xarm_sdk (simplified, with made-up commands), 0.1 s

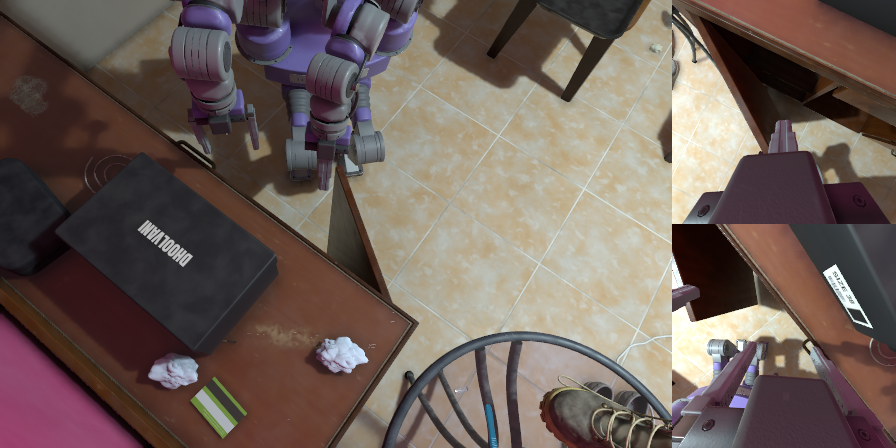R 412 -255 812, 0 0 -100, 0 -100 0, 80. L 478 -82 741, 32 -7 -94, -23 -97 0, 0. Camera 880 -154 1545, -36 10 -93, 14 99 5
right.set_servo_cartesian([412.1, -254.7, 811.9, 180.0, 0.0, 0.0])
right.set_gripper_position(850)
left.set_servo_cartesian([477.7, -82.1, 741.4, -179.8, -19.1, -13.4])
left.set_gripper_position(0)

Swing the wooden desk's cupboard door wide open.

right.set_servo_cartesian([412.3, -254.6, 811.7, 180.0, 0.0, 0.0])
left.set_servo_cartesian([472.9, -80.2, 693.4, -180.2, -19.5, -14.1])
left.set_gripper_position(1)
